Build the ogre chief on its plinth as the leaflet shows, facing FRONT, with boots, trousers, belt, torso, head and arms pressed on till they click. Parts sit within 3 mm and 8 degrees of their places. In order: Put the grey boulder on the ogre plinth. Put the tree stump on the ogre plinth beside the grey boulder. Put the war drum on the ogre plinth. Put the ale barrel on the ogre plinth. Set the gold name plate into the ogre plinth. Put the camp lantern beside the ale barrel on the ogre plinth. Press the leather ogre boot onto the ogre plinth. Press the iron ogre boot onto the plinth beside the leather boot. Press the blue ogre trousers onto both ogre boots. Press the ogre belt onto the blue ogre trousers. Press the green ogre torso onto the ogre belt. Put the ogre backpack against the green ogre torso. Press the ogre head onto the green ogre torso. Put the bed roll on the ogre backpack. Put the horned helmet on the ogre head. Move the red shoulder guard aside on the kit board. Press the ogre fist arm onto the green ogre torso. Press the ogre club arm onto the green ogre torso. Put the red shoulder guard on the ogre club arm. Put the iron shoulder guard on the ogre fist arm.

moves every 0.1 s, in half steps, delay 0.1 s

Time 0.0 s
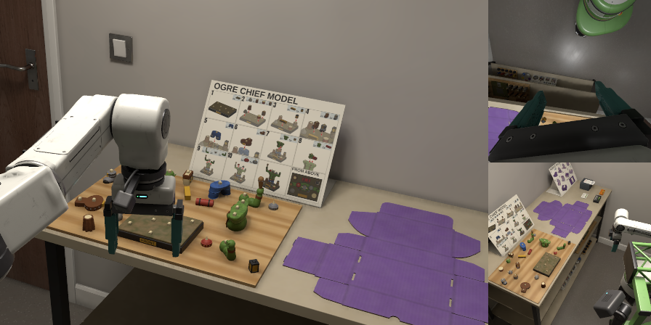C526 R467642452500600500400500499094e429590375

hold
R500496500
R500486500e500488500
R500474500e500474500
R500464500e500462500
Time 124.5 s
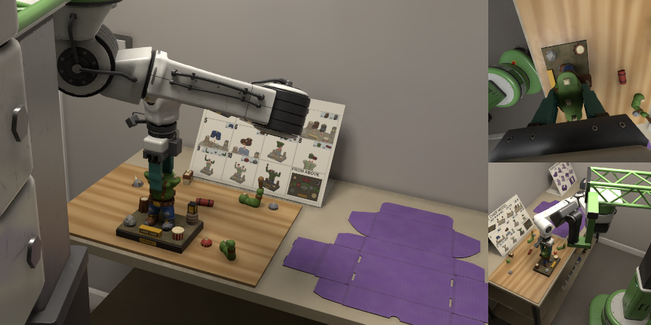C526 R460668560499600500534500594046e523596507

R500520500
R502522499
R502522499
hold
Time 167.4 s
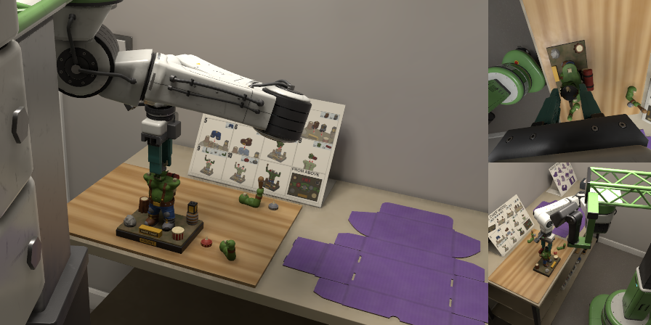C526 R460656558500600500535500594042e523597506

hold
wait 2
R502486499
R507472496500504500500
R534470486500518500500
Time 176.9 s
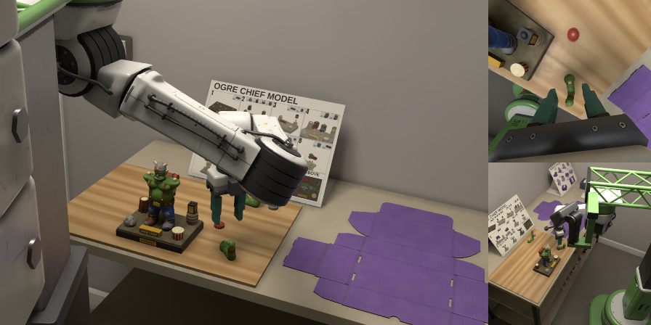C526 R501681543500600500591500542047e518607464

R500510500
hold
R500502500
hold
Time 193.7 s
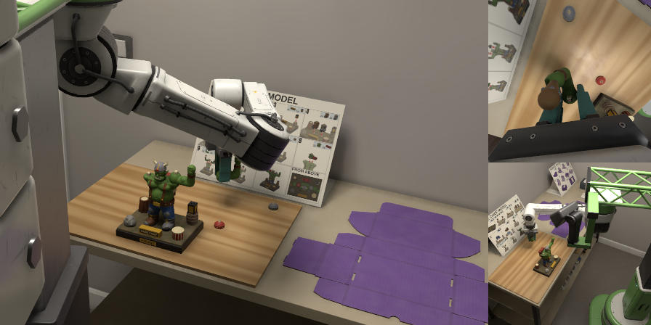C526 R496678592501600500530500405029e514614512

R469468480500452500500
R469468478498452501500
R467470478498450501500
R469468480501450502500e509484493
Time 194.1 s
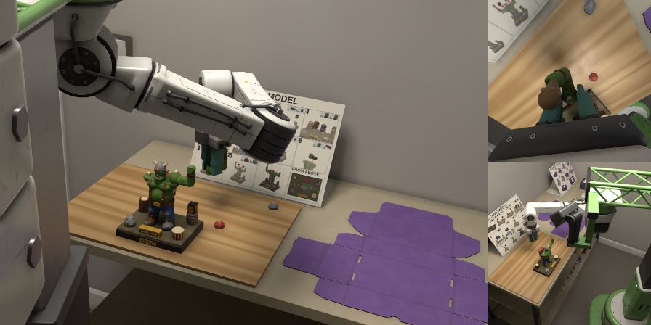C526 R489670587501600500566499425029e517610510

R469468480501450502500e509484495
R469468480500450500500e510478499
R467470478500450500500e509478502
R469468480500450500500e509476502
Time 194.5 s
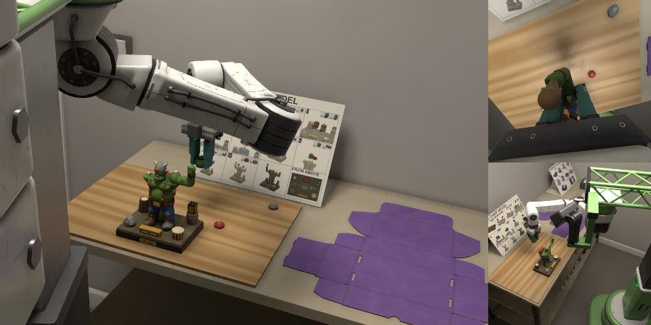C526 R483664584501600500587499451029e519606509

R469468480498450501500e507476504
R467468480498450501500
R467470478500450500500
R469468480500450500500
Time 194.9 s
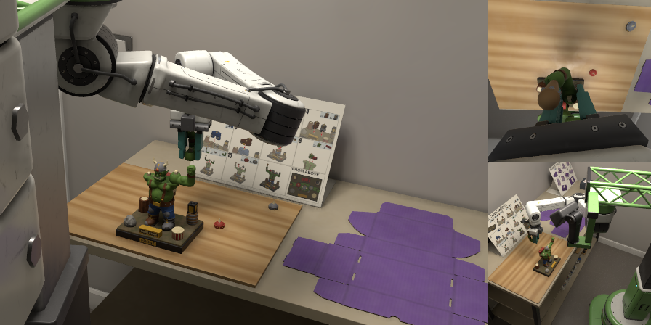C526 R476658579501600500599499486029e521600510

R469468480500450500500
R467468480498450501500
R467470478499450502500
R467472478501450502500
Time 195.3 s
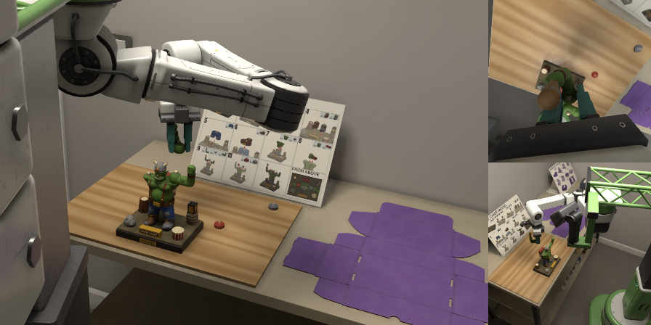C526 R469651575501600500597499524029e522594512

R467472478500450500500e501484512
R467474478500450500500
R467478478500448500500
R467482478500448500500
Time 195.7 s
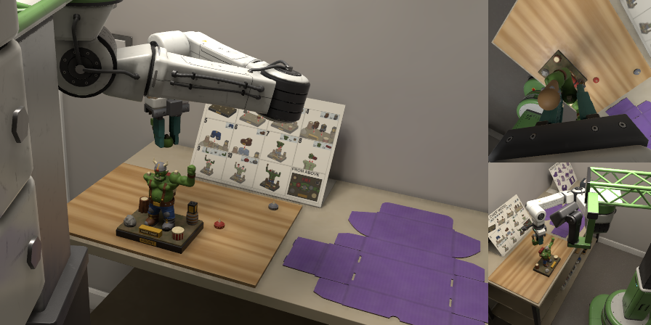C526 R461645570500600501579499562029e523590514

R464490477498448501500
R464504477498448501500
R467518478500450500500
R479538485501462502500
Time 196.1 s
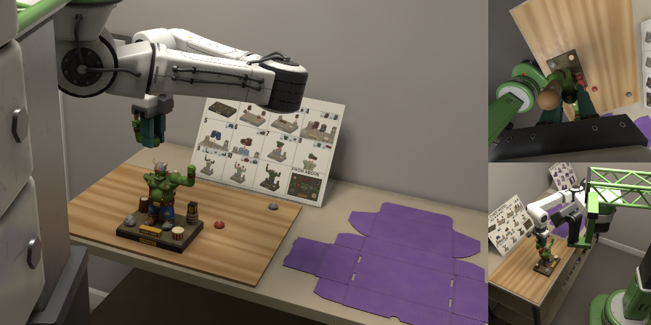C526 R454644565500600500549499587029e522587518

R487554491501476502500e493534496
R495556495500488500500
R498546499500496500500
R500530500
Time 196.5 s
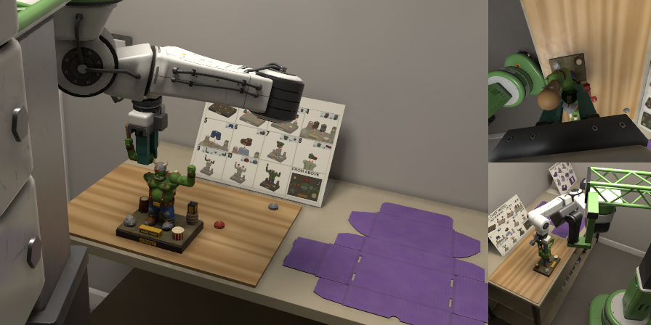C526 R451655563500600500534500594029e521593519

R502516499
R500506500
R500502500
hold
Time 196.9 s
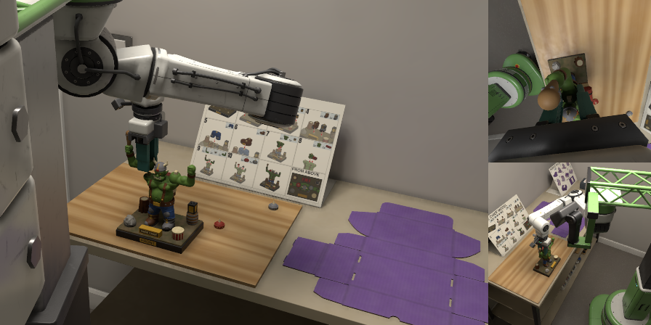C526 R451658563500600500534500594029e520595518

R500500500
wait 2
R500504500500500500490
R500508500
R499512498
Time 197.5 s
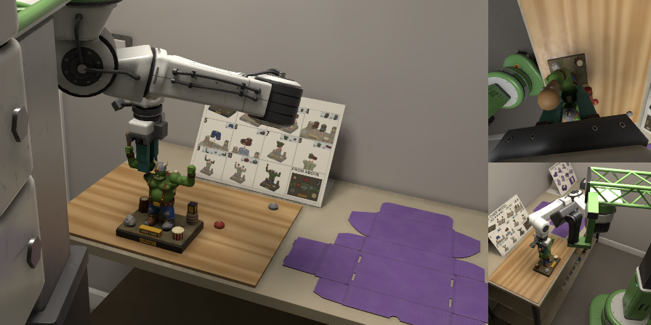C526 R451659563500600500535500594029e520595518

R499514498
R500518500
R500520500
R500518500
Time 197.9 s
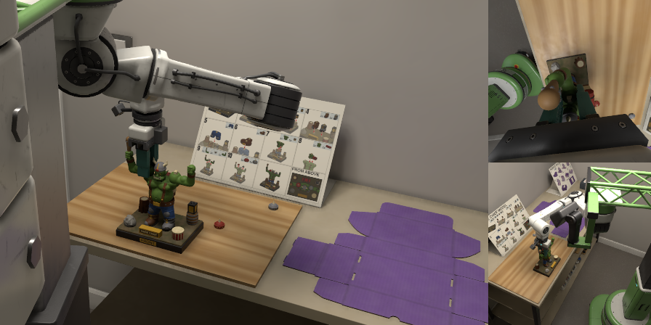C526 R451662563500600500534500594029e520597518

R500522500
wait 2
R500514500
R500506500
R500500500
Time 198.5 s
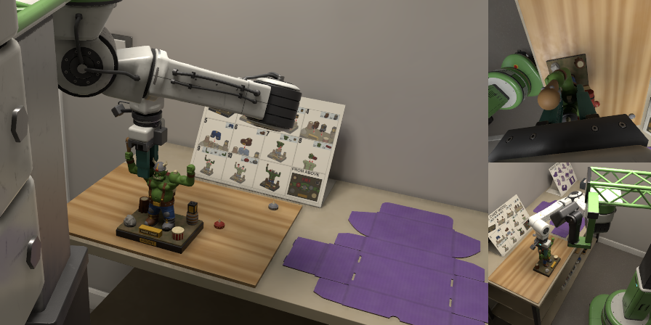C526 R451663563500600501534500594029e520597518

R500498500
R500496500
hold
hold
R499496498500500500517
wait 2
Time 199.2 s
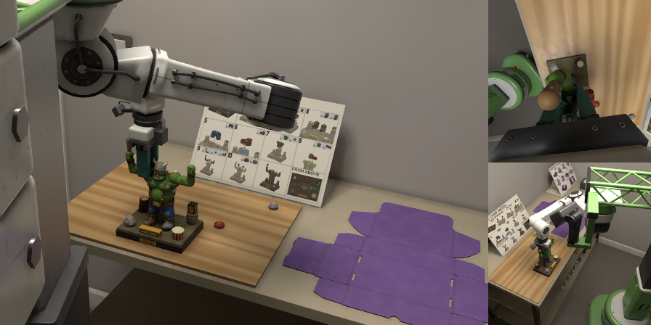C526 R451662563499600501535500594029e520597517

hold
hold
hold
hold
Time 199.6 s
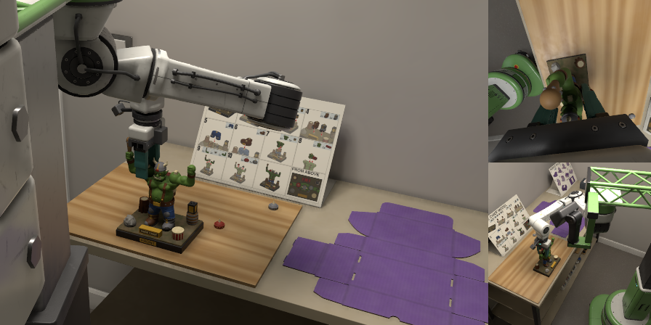C526 R451662563500600500535500594046e520596517

R500500500
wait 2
R500486500e500500500
R500466500e502490501
R502436501e506468507
R509416502e513452503
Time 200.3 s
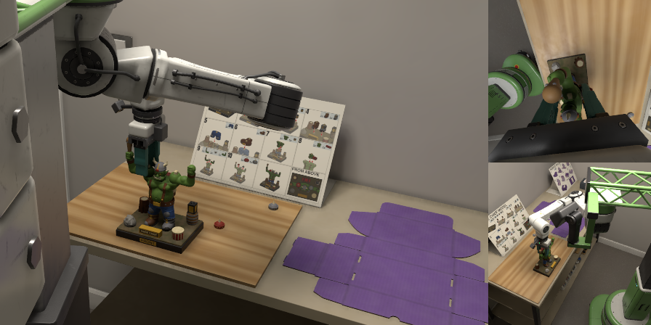C526 R451659563499600500535500594046e520596517

R535418505e518448482
R562438507500502500500e521454457
R584482511e521478436
R595524513500502500500e515502429
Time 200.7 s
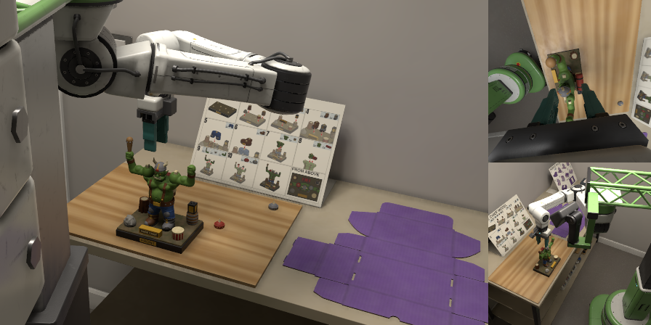C526 R458643564500600501535499594046e524585514

R595552513498504499500e511516437
R589562512e504524449
R580570511500502500500
R577576509502502499500
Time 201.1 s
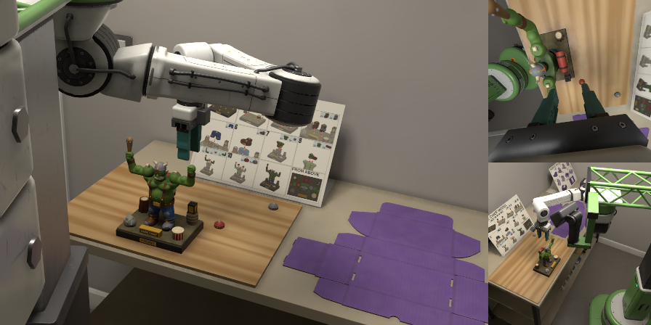C526 R478652567500600500537500593046e526588500

R569582509
R558588508499502498500
R541594507
R528596504e484552496
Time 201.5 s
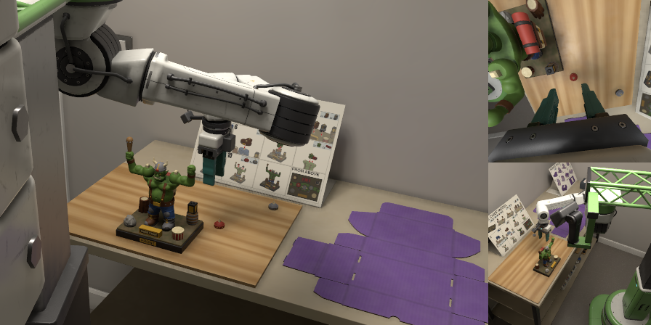C526 R493669569500600500538501592046e525595495

R513584501502502499500
R504568499
R500546500
R500528500
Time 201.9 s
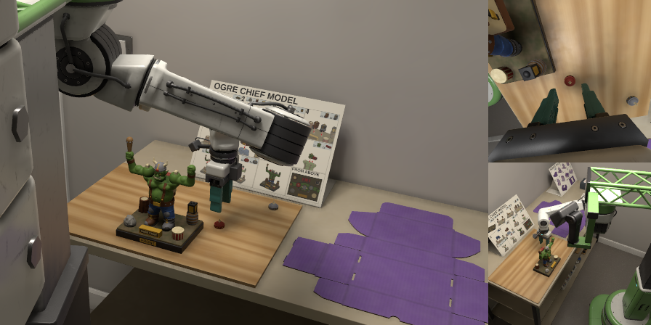C526 R497686569500600500539500592046e522604495

R500512500
hold
hold
hold
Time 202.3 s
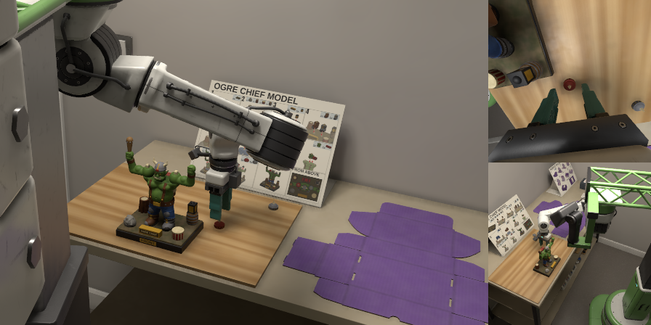C526 R497691569500600500539500592046e521606495

R500508500
R498520501500498500500
R498534501
R500540500
R500532500
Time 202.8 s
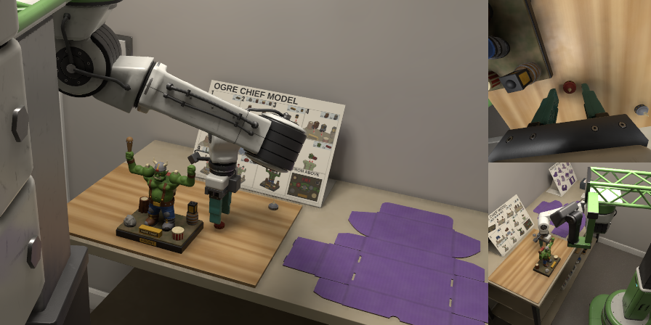C526 R497696569500600500538500592046e520608496

R500520500
hold
hold
R500500500
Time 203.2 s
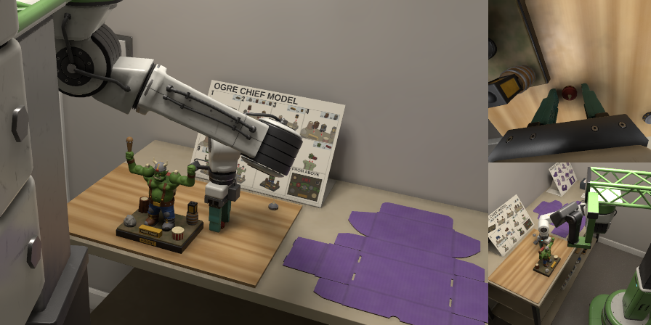C526 R497701570500600500539500592046e519611496

hold
R500500500500500500496
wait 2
R500498500500500500496
hold
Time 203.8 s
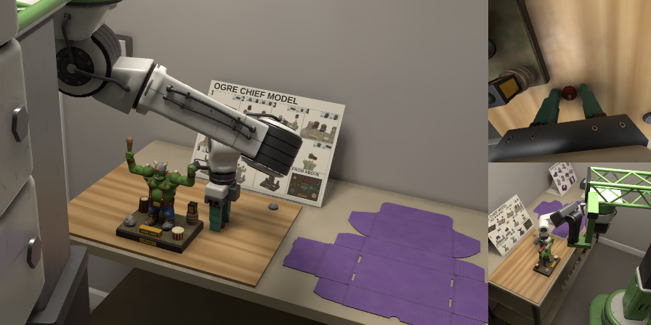C526 R497701570500600500539500592042e519611496

R500500500500500500496
hold
R498500499500500500496
hold
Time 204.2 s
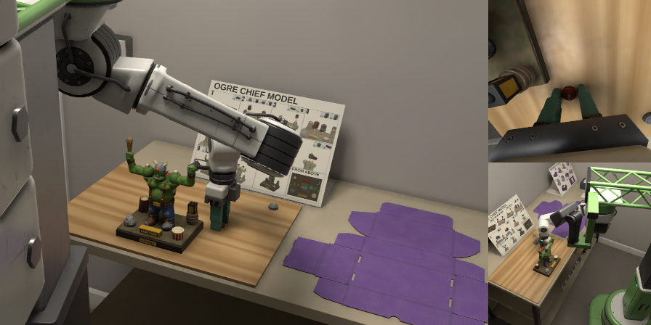C526 R497701570500600500539500592034e519611497

R500498500500500500496
hold
hold
hold
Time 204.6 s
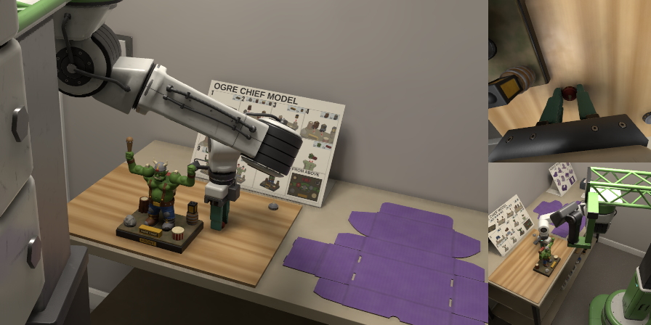C526 R496701570500600500539500592029e519611496

R500500500500500500496
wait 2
R499490498
R499476498e503494495
R500456500e509484493
R498442501e513472496
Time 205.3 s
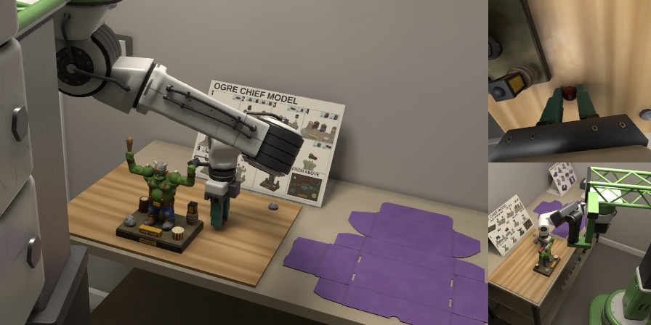C526 R496697569500600500539500592029e520610496

R496432499e515466496
R491430498e513466496
R487430497e513464501
R481432497e511466503
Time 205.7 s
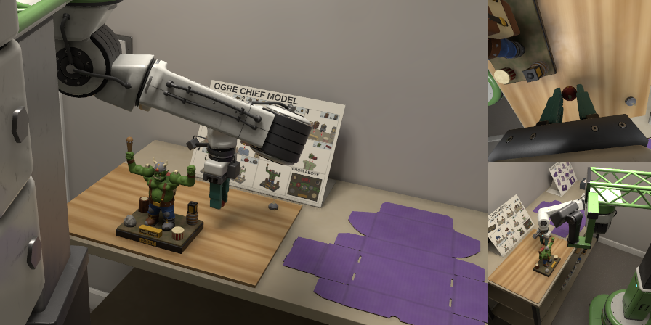C526 R495683569500600500539500592029e523603495

R472434496498498501500e510470506
R467436495e508472508
R462438496e507474510
R459440495
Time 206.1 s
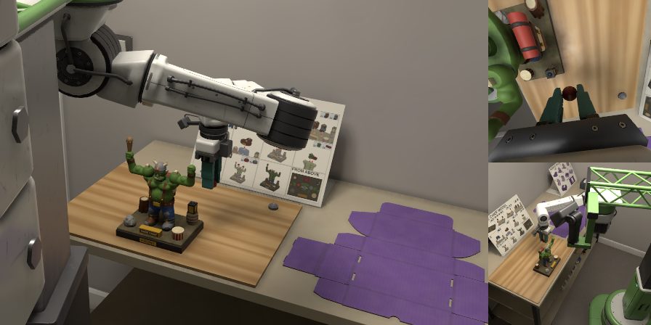C526 R489669569500600500538500593029e525596496

R455444494
R452446493500498500500
R450448493
R448450492
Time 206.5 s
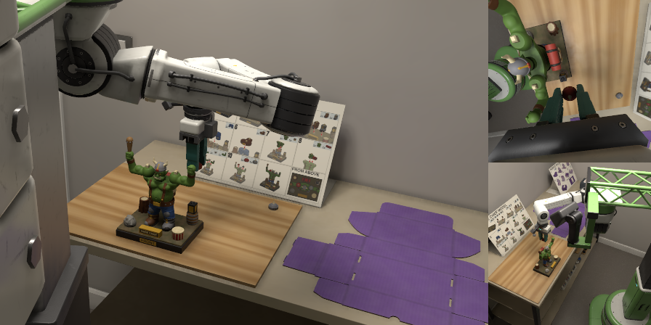C526 R479657567500600500537500593029e526591499

R446454492
R443456491
R442458492500498500500e494492539
R440460492
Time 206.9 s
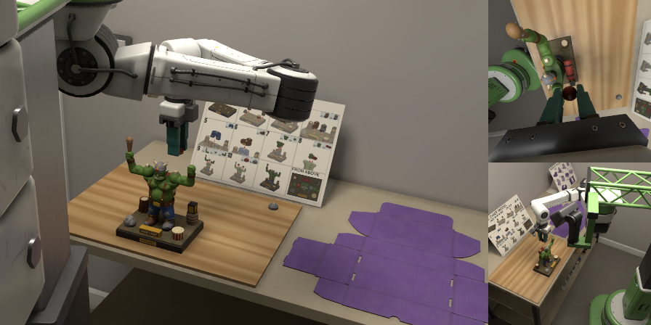C526 R469648566500600500537500593029e526587506

R437470491
R437484491
R450514493
R465542495
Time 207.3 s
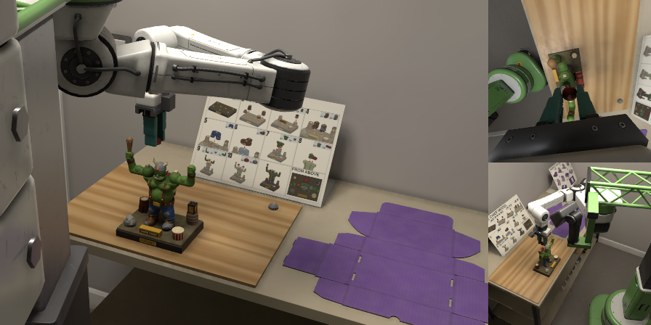C526 R456642564501600500536500593029e523586517

R482550497
R494544500501498502500
R500530500
R502516499
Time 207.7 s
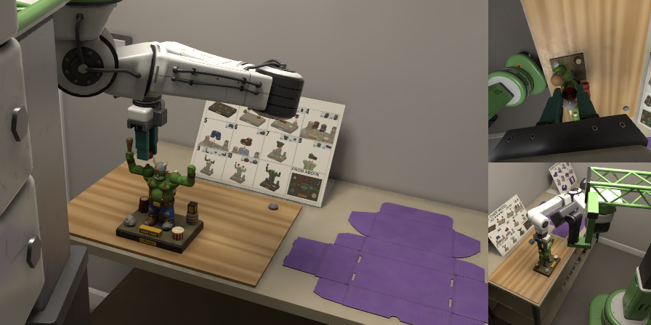C526 R451652563500600500536500593029e521591520

R500508500
hold
hold
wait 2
R501504498499500498500
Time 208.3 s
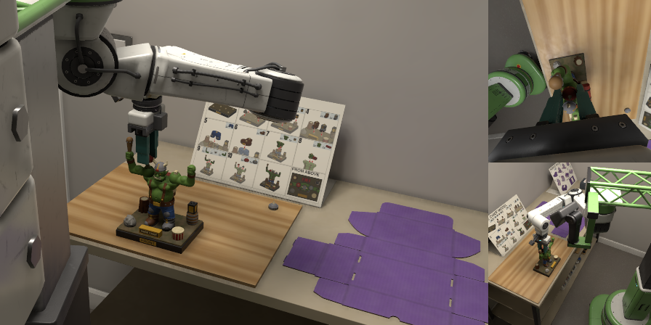C526 R451653564500600500535500594029e521592519

R501510498
R499512498
R500512500e497516497
R500514500e498516494
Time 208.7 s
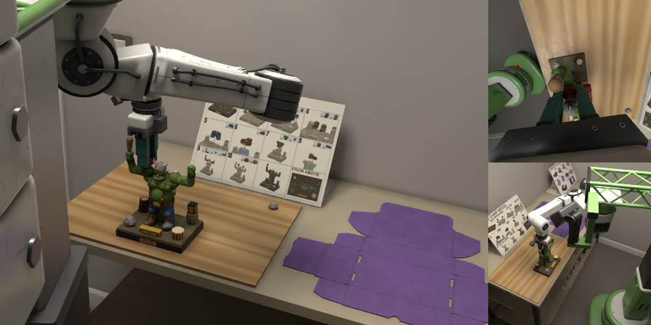C526 R451655563501600500535500594029e520593519

R500514500
hold
hold
hold
R500502500500500500518
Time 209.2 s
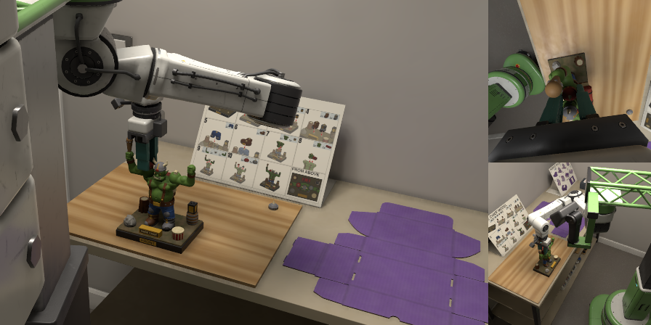C526 R451658563501600500535500593029e520595518

hold
hold
hold
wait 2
R500498500
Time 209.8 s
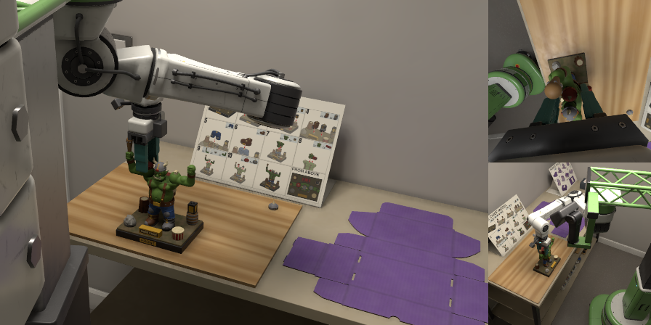C526 R451658563501600500535500593046e520596518

hold
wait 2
R500484500
R502466499
R514444504
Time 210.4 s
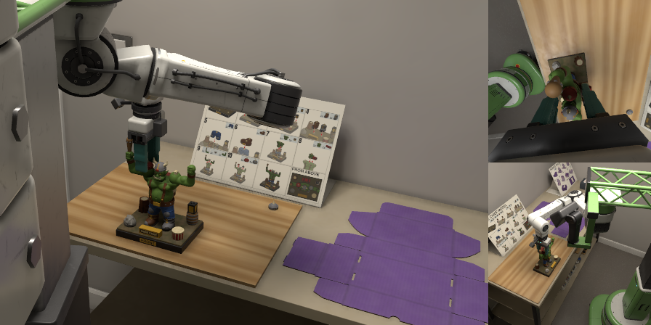C526 R451657563501600500536500593047e520595519

R531434514
R559458525
R583494535e518488453
R592524538
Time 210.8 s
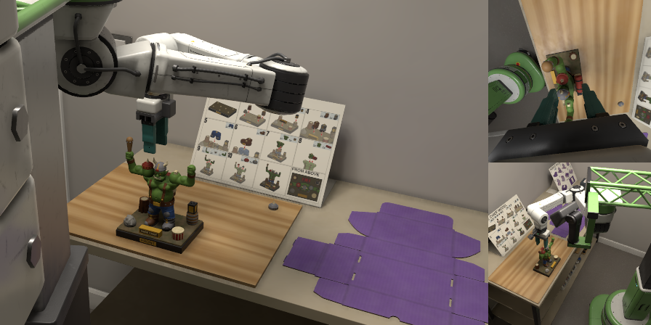C526 R458646566501600500535500594047e523587516

R589540537
R589546535
R589548535
R587550536
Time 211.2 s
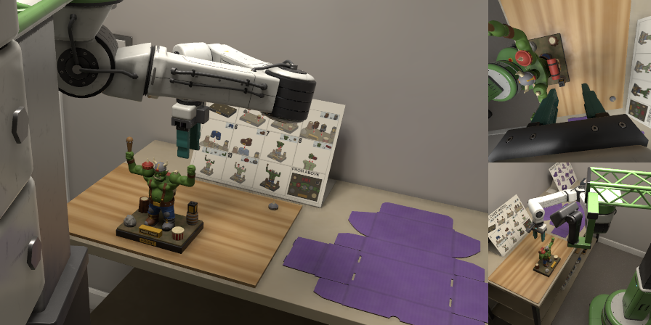C526 R477653574500600499535501594047e525588507

R585550536
R585550536e495524497
R587548536e493526504
R587548536
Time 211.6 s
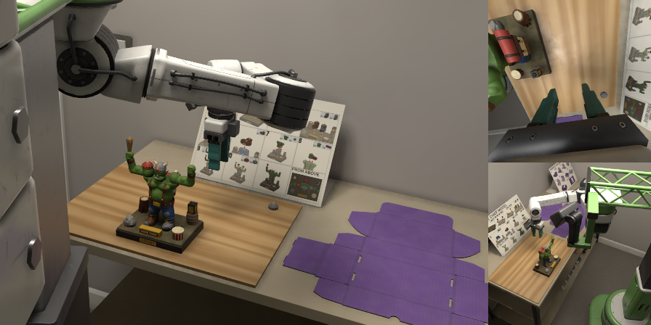C526 R496664582500600499535501594047e524592506

R585548536
R585550536
R586550538
R583548537
